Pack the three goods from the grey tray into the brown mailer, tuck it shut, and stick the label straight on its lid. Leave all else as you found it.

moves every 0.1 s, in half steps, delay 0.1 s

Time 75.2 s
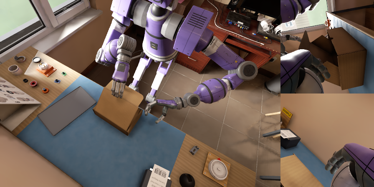C559 R490641335494594466483466408059t515510624i521584625m504584625r488584622e458660406 L530663309443543430581516444050t515486624i521421625m504421626r488420622e640619358

Rt499500500 L493488478518496498500
L492488481515498497500
L491490479515498497500
L488490479515496497500
L484490480519496497500
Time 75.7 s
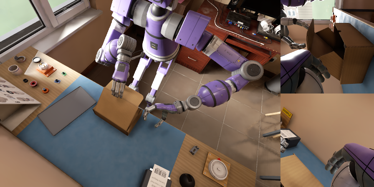C559 R490641335494594466483466408059t515510624i521584625m504584625r488584622e458660406 L528661303447556436584522450050t515486624i521421625m504421626r488420622e636611350

Rt500501500 L478488478522496497500e479500476
L476488478524496496500
L473488477526494495500
L458484473532492493500
L439486471540490492500
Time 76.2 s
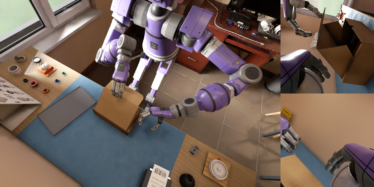C559 R490641335494594466483466408058t515511624i521584625m504584625r488584622e458660406 L522658298452570447587529460050t515486624i521421625m504421626r488420622e630610343

L422486473548488489500
L412488480550488488500
Rt500499500 L406494489547488488500
L398498496547486488500
L398504503547486488500e386484459
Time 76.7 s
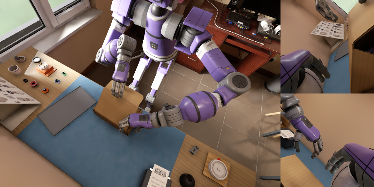C559 R490641335494594466483466408058t515511624i521584625m504584625r488584622e458660406 L499656293465591480593532483050t515486624i521421625m504421626r488420622e608607327

L397510509548486489500e382486468
R499506498 L398518513545486489500
R498512497502498499500e487498509 L403528517545486489500
R498518497e480494513 L418540521539488490500
R498520497e480494513 L440554526527492494500
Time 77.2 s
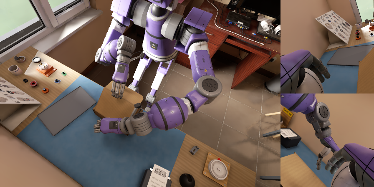C559 R490643335494594467483466407059t515510624i521584625m504584625r488584622e457660407 L472662298475595519597524508050t515486624i521421625m504421626r488420622e576606319

R499520498e485500513 L463560527515496497500
R499518498503498501500e492502513 L478564529
R497524492504498499500e498504511 L489546519
R492530484506500498500 L496520508
R489534481511500498500
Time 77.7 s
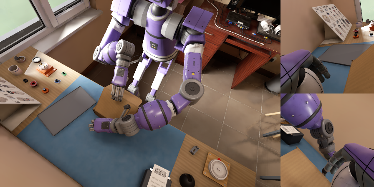C559 R489649333495595470484469406059t515509624i521584625m504584625r488584622e453659410 L464675305477593527597520513050t515486624i521421625m504421626r488420622e564615321

R488532479515500497500 L500500500
R487532477518500498500
R488534479519500497500t499503500 Lt501500500
R494536487512500497500t499504500
R499538498502500499500t499506500
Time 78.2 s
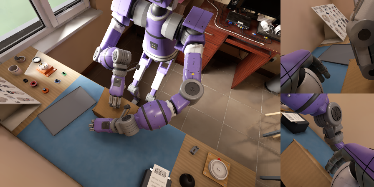C559 R487657329498599485483485403063t516506624i521584625m504584625r488584622e454658407 L464676305477593527597521512049t514486624i521421625m504421626r488420622e564616321

R503540508494500502500t499507500
R505538511488500503500
R504530509489500502500t499506500i500497500m500499499r500495500 Lt502500500
Rt499510500i500494500m500497500r500494500
hold
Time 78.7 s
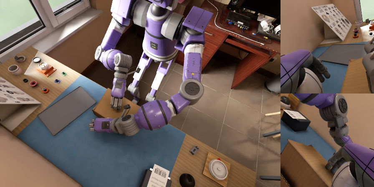C559 R488665331497598478483478404064t516506624i521585625m504585625r488581622e455663415 L464676305477593527597521512049t514485624i521421625m504421626r488420622e564616321

R500508500t499510500 Lt503501501
hold
Lt503500501i500501500m500501500r500501500
R501512504507498500500t499508500i500496500m500498500r500502500 Lt501495500i500505500m500505500r500506500
R501518509512496499500t499501501i500502501m500503501r500508500 Lr500507500
R502520513515496497500t499495500i500508500m500508500r500515500 Lt500494500i500505500m500505500
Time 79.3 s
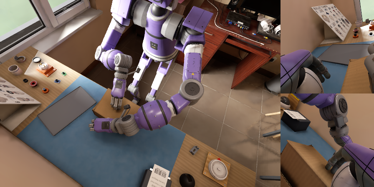C559 R488665331496598479483478404063t516507624i521585625m504585625r488578622e455663416 L464676305477593527597521512047t515484625i521423625m504423626r488422622e564616321

R502522513515498497500t498494500i501508500m500508500r500514500 Lt500495500i500505500m500505500r500505500
R502520511513500498500t499494500i501508500m500507500 L507476486t500495500i500505500m500505500r500504500
R503520508513500498500m500505500 L521440467500498500500t500495499m500502500
R503520505511500498500t500499500i500501500m500504500 L536428457493490504500t501488497i500506499m500504499
R502518503 L549444458485478510500t500499500i500501500m500501500
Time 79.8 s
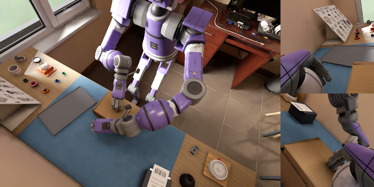C559 R489670334498599489485489402081t515499625i521596625m504595625r488594622e455663416 L466670302477593527597521513031t515476625i521431625m504430625r488430622e566612320

R503514501504500499500m500501501 L561468462480468516500i500499500
R503508501m500500501 L567488467478466517500m500499500
L569500470480468516500
Rm501499502 L571506469481470518500t500501500e540420509
L573510468480470516500e528440510
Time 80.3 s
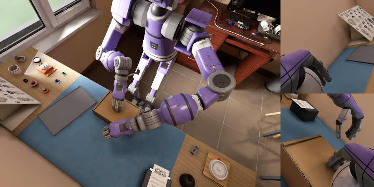C559 R489672335498600491484491402081t515499625i521595625m503597624r488594622e455664416 L482662291460592501587537533029t515475625i521431625m504431625r488430622e587598320

Rm501498502 L583518462478466514500e544480512
Rm501498501 L590522459477464516500e568522515
L593522459476464518500e581558520
Rm501497501 L593522459475462519500e577574525
L593520459473462518500e569576531
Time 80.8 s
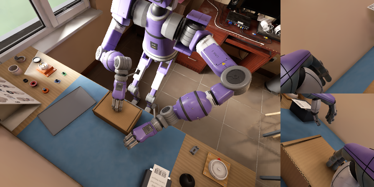C559 R489671335498600491484491402081t515499625i521595625m504596625r488594622e455664416 L505665280451581468566559548029t515475625i521431625m504431625r488430622e602596324

L592522458473462518500e556574533
L592522458473462521500e537562526
Rm501496501 L588522458475464519500e516546516
L583522462476466518500e500538507
L569518466480470516500
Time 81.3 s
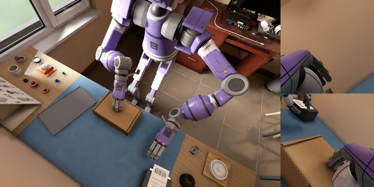C559 R489671335498600491484491402081t515499625i521595625m504596625r488594622e455664416 L531670268456561433536580549029t515475625i521431625m504431625r488430622e615613331

L551516475485478510500
Rm501496501 L535510481490484507500
L519506489493490504500
Rm501495501
Rm501495500
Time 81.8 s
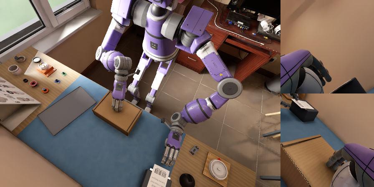C559 R489671335498600491484491402081t515499625i521595625m504596625r488594622e455664416 L544673261465547419519588543029t515475625i521431625m504431625r488430622e613619332

hold
Lt500498500i500501500m500501500r500501500
R501480502m501494501 L496502491t500494500i500505500m500505500r500505500
R499440503503496498500e492474462 L491504479r500505500
R486428497499488498500m500500501 L488504472t500495500i500505500m500505500r500505500
R469452494494480499500m499504500 L488502472t500495500i500505500m500505500r500505500
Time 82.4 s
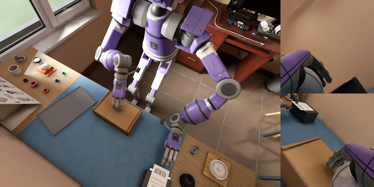C559 R489666335499600492485492401078t515499625i521595625m505590626r488594622e455662412 L543673259466547419519588543021t515471625i521434625m504435625r488434622e612620331

R457474493491474497500 L488502475t500495500i500505500m500505500r500505500
R454482492488468496500 L487504473t500495500i500505500m500505500r500506500
R451486492488466496500 L491504479t500495500i500505500m500505500r500506500
R450488490489468498500 Lt500495500i500505500m500505500r500506500
R450488490488468496500 Lt500495500i500506500m500505500r500506500
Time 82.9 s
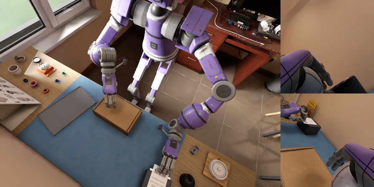C559 R478657332504599484511484402080t515499625i521595625m504594626r488594622e444657418 L540674252465547419519588543007t515464625i521442626m504442625r488442622e607622329

R448488491486466497500 Lt500495500i500506500m500505500r500505500
R448488491486466497500 Lt500498499i500502499m500501499r500505500
R450488490488468496500 Lt500494498i500503498m501501499
R454488490489472498500 Lt501490496i500504497m501502498r500502499
R461492492489476498500 Lr500503499
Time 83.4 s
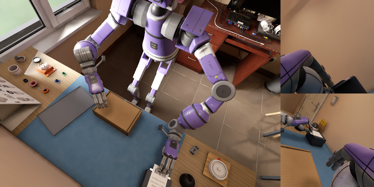C559 R465654329514596475540472413080t515499625i521595625m504594626r488594622e435651424 L540674252466547419519588543000t515461625i521446625m504446625r487448623e607622329

R471494496492480498500 Li499504499
R481494496494486499500 Li499505499r501504498
R491496497
R497500499500498500500
hold
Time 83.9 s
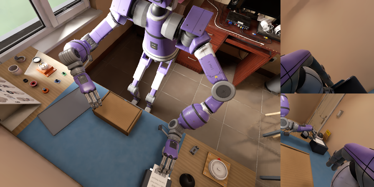C559 R458651328519594471553465422080t515499625i521595625m504594626r488594622e433648424 L540674252466547418519588543000t515460624i521446625m504446625r488448622e607622329

hold
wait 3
R502502499
hold
hold
L505468511e521476503
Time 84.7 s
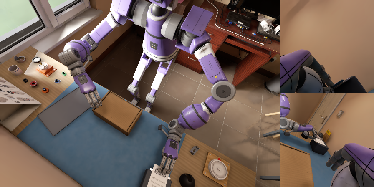C559 R458652328519594471553466422080t515499625i521595625m504594626r488594622e433649424 L540674252466547419519588543000t515460624i521446625m504446625r488448622e607622329

L510436522e543456510
L514422532r500501500
L510420529
R500502500 L498426533500502500500
L487430542500504500500
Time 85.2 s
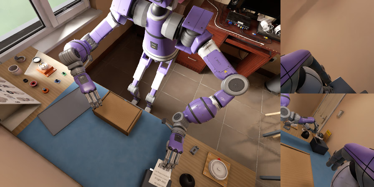C559 R458652328519594471553466422080t515499625i521595625m504594626r488594622e433648424 L543659257466547419519588543000t516458624i521447625m504446625r488451621e617613333

L464446561498506501500
L444466574498506501500e493490493
L431482580
L426490581500504500500
L426498581500504500500
